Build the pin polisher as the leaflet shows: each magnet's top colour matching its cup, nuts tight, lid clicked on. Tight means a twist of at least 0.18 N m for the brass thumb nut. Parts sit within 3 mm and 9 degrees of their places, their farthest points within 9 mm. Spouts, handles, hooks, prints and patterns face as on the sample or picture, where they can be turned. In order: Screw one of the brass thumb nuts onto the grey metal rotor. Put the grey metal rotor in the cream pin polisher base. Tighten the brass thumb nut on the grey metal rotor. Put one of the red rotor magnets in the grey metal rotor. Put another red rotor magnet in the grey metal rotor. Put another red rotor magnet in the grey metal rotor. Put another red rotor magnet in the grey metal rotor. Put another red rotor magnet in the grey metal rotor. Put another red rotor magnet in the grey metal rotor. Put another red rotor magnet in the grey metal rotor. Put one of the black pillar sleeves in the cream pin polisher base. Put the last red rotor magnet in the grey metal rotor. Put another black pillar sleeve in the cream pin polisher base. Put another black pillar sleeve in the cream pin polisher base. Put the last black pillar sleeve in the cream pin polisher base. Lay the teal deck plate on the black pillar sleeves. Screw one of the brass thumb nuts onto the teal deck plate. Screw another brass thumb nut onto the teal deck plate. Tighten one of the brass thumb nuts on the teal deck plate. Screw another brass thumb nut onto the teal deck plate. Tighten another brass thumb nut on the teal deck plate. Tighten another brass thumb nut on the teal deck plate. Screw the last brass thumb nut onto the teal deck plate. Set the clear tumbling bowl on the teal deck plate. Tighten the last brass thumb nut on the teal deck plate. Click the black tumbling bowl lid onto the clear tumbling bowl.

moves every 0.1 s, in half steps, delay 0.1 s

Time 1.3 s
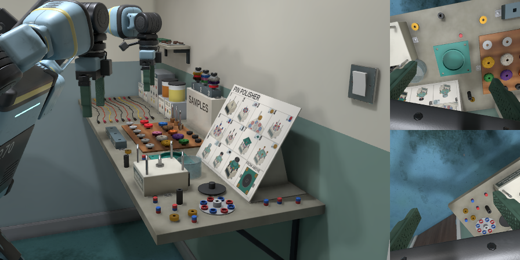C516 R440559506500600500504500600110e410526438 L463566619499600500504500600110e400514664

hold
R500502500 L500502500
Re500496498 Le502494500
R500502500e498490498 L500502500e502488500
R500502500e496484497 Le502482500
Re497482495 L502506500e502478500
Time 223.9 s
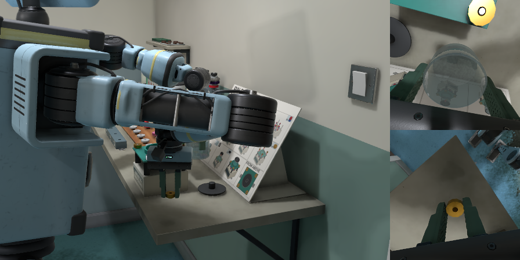C516 R486615512500600500400500504025e527548448 L505605587499600500464500593081e433532607

R460430572500464500500 L510380504e498442488
R459438578500464500500 L500380500e491442490
R456448582500466500500 L498392500e494450489
R456460580500468500500 L500418500e496462489
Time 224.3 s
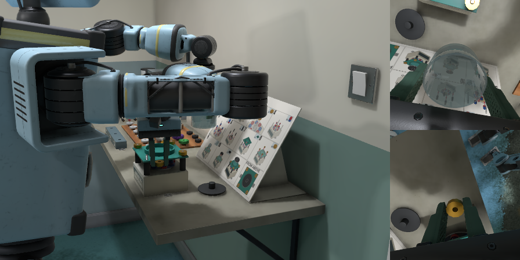C516 R477599527501600500403501477025e526540468 L509580589500600500464500593081e433520604

R462470573500472500500 L500446500e497476491
R470482556502478500500 L500472498e499488494
R480490537502486500500
R491496517
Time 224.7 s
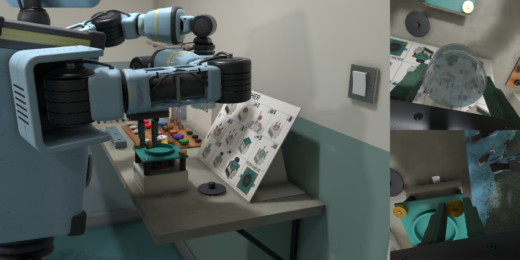C516 R469592543501600499410500457025e520536485 L509567589500600500464500593081e433514602

hold
R500500500
hold
R500500500500498500500
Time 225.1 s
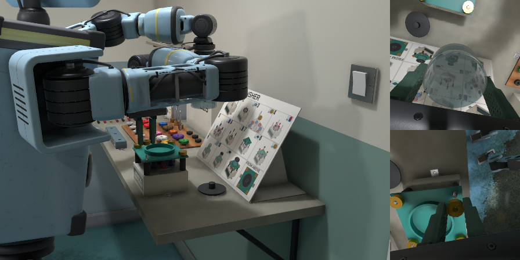C516 R467592545501600500411500455025e519536487 L509567589499600500464500593081e433514601

R500506500500494500500
R500514500500488500500
R500520500500482500500
R500524498500480500500
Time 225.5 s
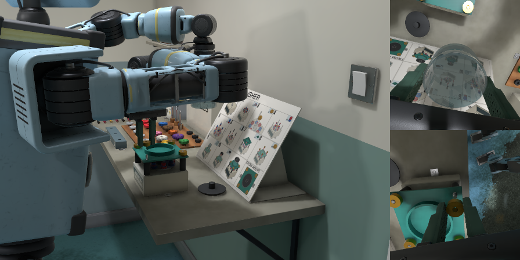C516 R467593545501600500413500450025e519537488 L509567589500600500464500593081e433514601

R500524498500484500500
R500520498500492500500
R500516500
R500516500
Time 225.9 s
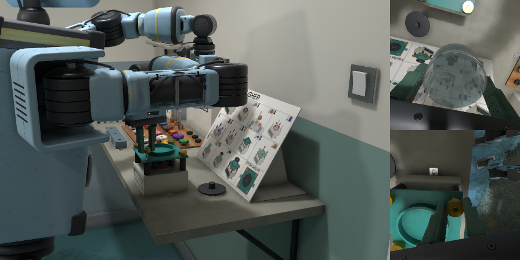C516 R467598545501600500419500441025e519539487 L509567589500600500464500593081e433514601

R500518500
R500518500
R500512500500498500500
hold
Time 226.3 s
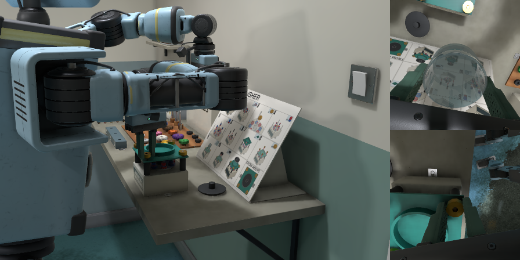C516 R467602545500600500419500441025e519542488 L509567589500600500464500593081e433514601

hold
hold
R500502500500548500500
R500502500500596500500
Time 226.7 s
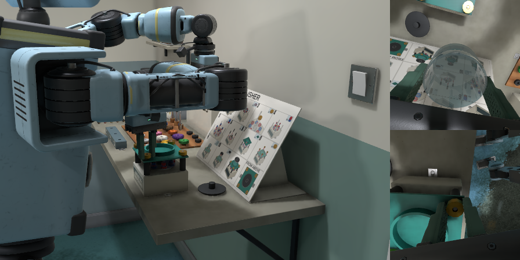C516 R468602545500600500417500444025e519542488 L509567589499600500464500593081e433514601

R500502500500612500500e500500500
R500502500500614500500
R500502500500616500500
R500502500500616500500
